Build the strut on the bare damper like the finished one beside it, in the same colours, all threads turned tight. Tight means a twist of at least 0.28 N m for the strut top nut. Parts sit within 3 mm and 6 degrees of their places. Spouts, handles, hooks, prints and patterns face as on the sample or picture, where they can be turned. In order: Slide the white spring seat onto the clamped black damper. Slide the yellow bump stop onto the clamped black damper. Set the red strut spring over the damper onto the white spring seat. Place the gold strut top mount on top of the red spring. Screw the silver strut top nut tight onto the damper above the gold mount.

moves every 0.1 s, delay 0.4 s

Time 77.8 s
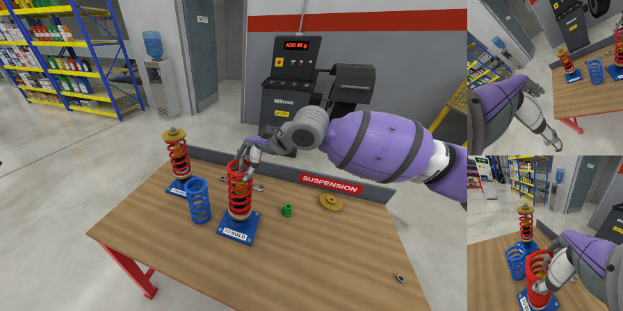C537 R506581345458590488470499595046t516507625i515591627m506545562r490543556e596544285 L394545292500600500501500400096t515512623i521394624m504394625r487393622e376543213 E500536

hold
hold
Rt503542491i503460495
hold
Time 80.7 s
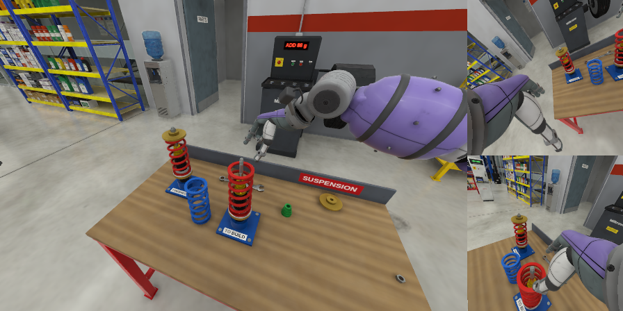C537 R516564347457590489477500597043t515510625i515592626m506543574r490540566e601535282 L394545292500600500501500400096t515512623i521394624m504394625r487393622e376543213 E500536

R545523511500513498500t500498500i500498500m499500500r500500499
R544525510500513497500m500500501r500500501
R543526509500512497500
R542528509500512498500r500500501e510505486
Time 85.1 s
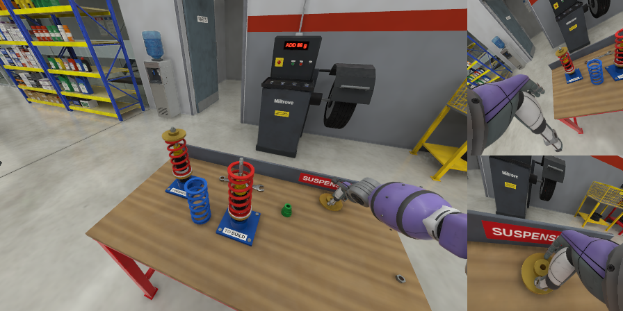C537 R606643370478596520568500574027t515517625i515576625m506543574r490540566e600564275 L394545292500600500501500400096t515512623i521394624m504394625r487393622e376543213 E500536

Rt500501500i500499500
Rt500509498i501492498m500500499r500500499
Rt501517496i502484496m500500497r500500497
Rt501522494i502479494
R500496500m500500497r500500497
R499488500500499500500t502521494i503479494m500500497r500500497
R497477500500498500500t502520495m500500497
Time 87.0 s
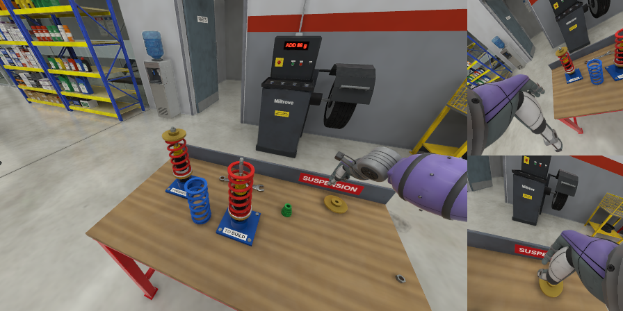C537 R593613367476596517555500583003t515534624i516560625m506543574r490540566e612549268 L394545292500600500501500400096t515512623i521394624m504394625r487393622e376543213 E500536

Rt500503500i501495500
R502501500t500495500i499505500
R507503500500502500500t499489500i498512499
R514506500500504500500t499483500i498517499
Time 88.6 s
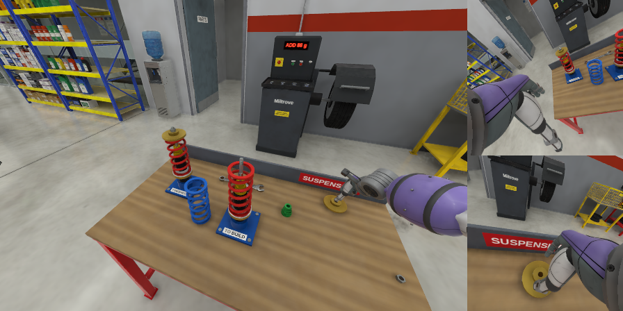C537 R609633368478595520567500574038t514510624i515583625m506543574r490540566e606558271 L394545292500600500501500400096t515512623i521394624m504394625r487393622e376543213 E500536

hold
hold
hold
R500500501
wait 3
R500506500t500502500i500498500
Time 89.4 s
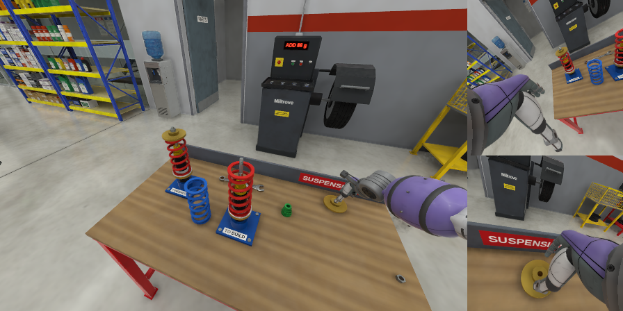C537 R609634368479596520568500574038t514510624i515583625m506543574r490540566e606558271 L394545292500600500501500400096t515512623i521394624m504394625r487393622e376543213 E500536

R500512501t501507500i501494500m500500499r500500499
R500516501t500502500i500498500m499500500r500500501
R501516500m499500500
R500514500t500498500m500500501r500500501
R500511500i500501500
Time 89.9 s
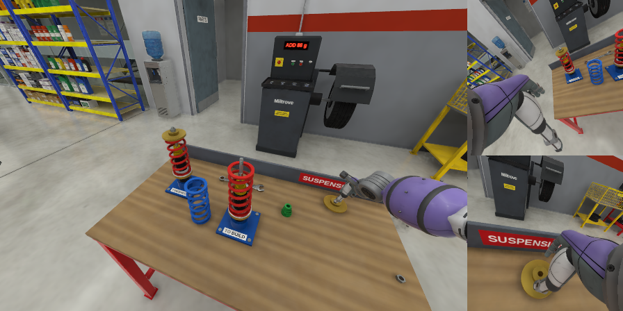C537 R609637368479596520568500574035t515512624i515581625m506543574r490540566e605560272 L394545292500600500501500400096t515512623i521394624m504394625r487393622e376543213 E500536

R499507500
hold
hold
hold
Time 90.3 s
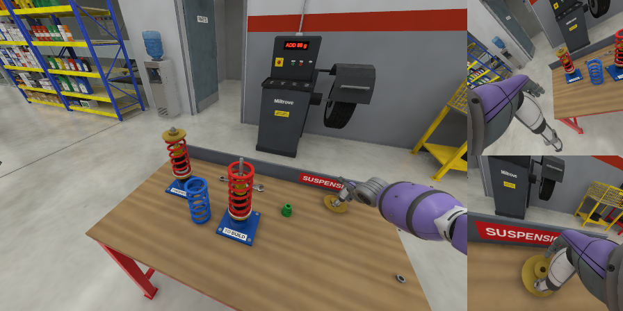C537 R609643368478596520568500574034t515513624i515581625m506543575r490540567e602563273 L394545292500600500501500400096t515512623i521394624m504394625r487393622e376543213 E500536

hold
Rt500505500i500495500
hold
Rt500505500i500495500
Rt500504500i500495500
Rt500504500i500495500
Rt500504500i500495500
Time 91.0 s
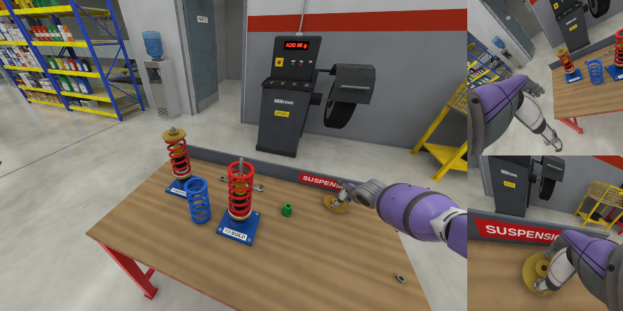C537 R609643368479596520568500574032t515514624i515579625m506543575r490540567e602563274 L394545292500600500501500400096t515512623i521394624m504394625r487393622e376543213 E500536

Rt500504500i500495500
Rt500504500i500495500
Rt500505499i500495499m500500499r500500499
Rt501516496i502485496m500500497r500500497
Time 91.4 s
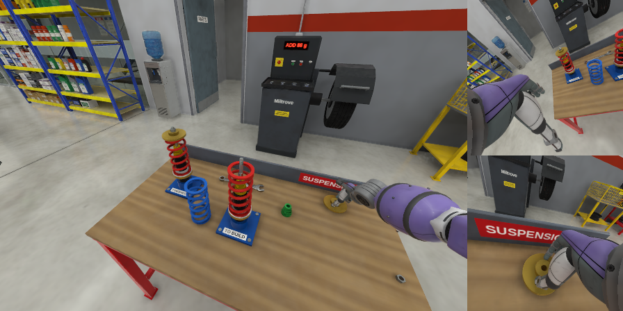C537 R609643368479596520568500574023t515520624i515573625m506543575r490540567e602563274 L394545292500600500501500400096t515512623i521394624m504394625r487393622e376543213 E500536

Rt502526493i504475492
Rt502528492i504473491m500500497r500500497
R500500500t502528491i503472490m500500497r500500497
Rt503528491i503472490m500500497r500500497
Rm500500497r500500497
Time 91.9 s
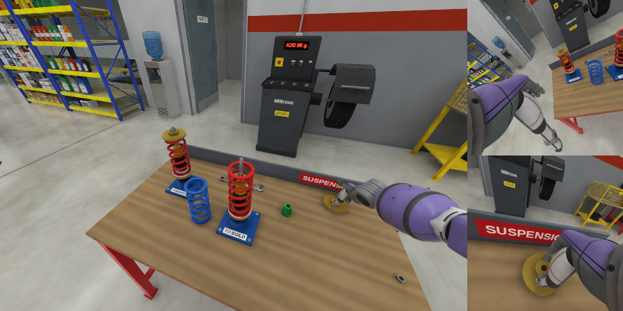C537 R609643368479596520568500574020t515522624i515570625m506544573r490540565e602563274 L394545292500600500501500400096t515512623i521394624m504394625r487393622e376543213 E500536

Rm500500497r500500497
hold
Rm500500497r500501497
hold
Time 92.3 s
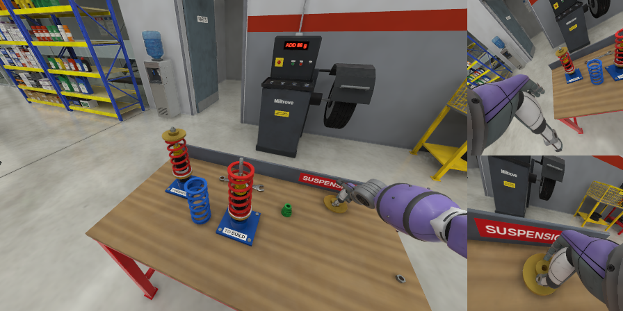C537 R609643368479596520568500574019t515523624i515570625m506544569r490540561e602563274 L394545292500600500501500400096t515512623i521394624m504394625r487393622e376543213 E500536

R500496500m500500497
R500488500m500501498r500501499
R497476500501498500500
R493468498500495500500t503526491i502475491m500501499r500501499
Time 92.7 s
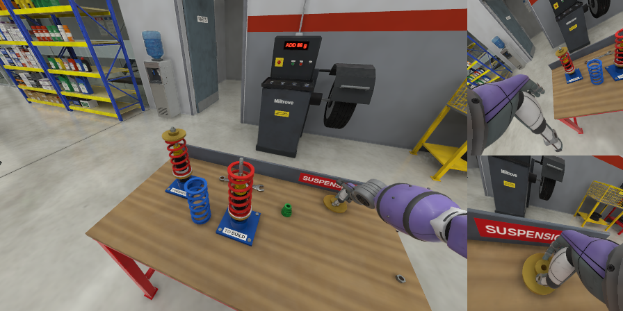C537 R609643368479596520568500574018t515523624i517570625m506544566r490541558e602563274 L394545292500600500501500400096t515512623i521394624m504394625r487393622e376543213 E500536

R487459498500493501500
R480455496500492501500t506527491r500501499
R475454495500492500500
R471455494500493500500t508528490i503478491
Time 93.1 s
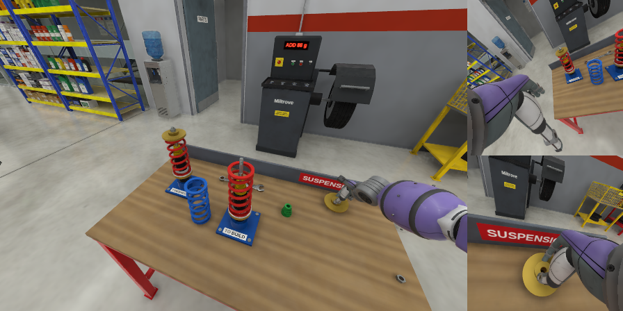C537 R608636368478596520566500575013t513526624i518565624m506544563r490542556e606559271 L394545292500600500501500400096t515512623i521394624m504394625r487393622e376543213 E500536

R468458494500493500500
R467460494500493501500e506482497
R465460493499493501500
R463462492499493500500
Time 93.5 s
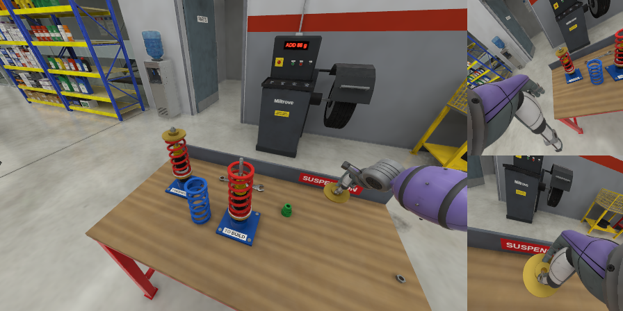C537 R599618366476596517557500582014t512525624i516564624m506545563r490543555e613550266 L394545292500600500501500400096t515512623i521394624m504394625r487393622e376543213 E500536

R462464492500493500500
R461464493500494500500
R460465492500494500500
R459466492500493501500
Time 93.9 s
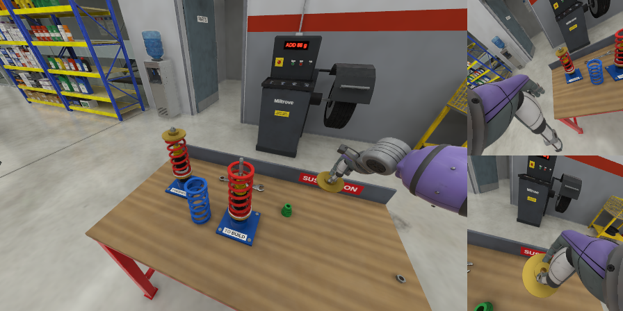C537 R585601363474596515549500587014t514525624i516564624m506545563r490543555e615543265 L394545292500600500501500400096t515512623i521394624m504394625r487393622e376543213 E500536

R458468492499493501500
R458470492499494500500
R457470491500494500500
R456472491500493500500t504528490e487487516
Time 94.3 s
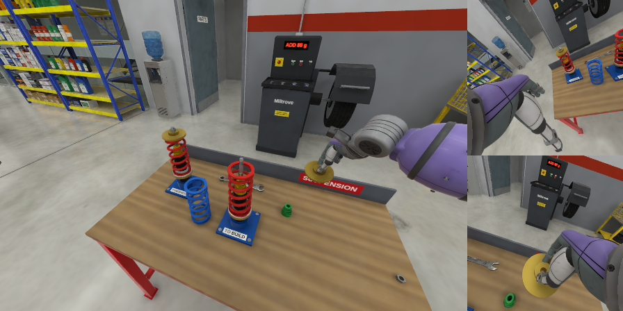C537 R568586359474596513541499591014t514525624i516564624m506545563r490543555e613540268 L394545292500600500501500400096t515512623i521394624m504394625r487393622e376543213 E500536

R455473491500493500500
R454474491500493500500
R454478491499493500500
R453478490500492501500
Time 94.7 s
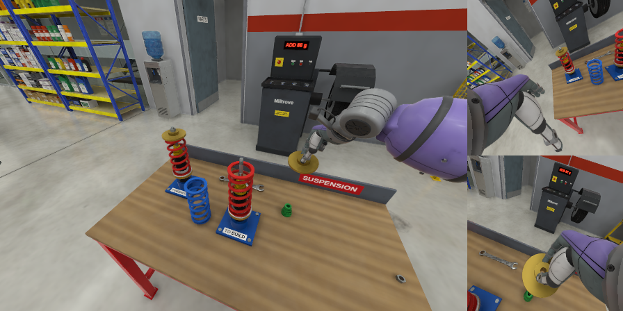C537 R550573355472596510532500595014t514525624i516564624m506545563r490543555e608535274 L394545292500600500501500400096t515512623i521394624m504394625r487393622e376543213 E500536

R452482490500491501500
R454486491500491500500
R457492492500491500500
R465498493500492500500
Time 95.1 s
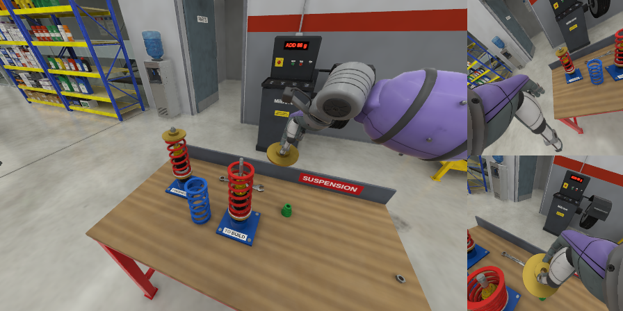C537 R530563351471596506522500598014t513525624i516564624m506545563r490543555e599531283 L394545292500600500501500400096t515512623i521394624m504394625r487393622e376543213 E500536

R476504495500494500500
R487508497e494502504
R494508499500498501500e499501501
hold
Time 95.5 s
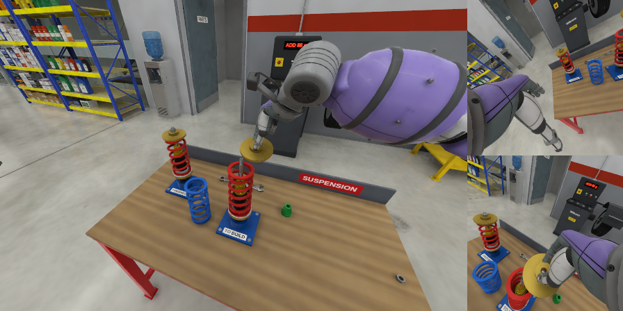C537 R511558347471596503509500600014t513525624i516564624m506545563r490543555e590529290 L394545292500600500501500400096t515512623i521394624m504394625r487393622e376543213 E500536

R500500500
hold
Rt506529490i503479492
hold
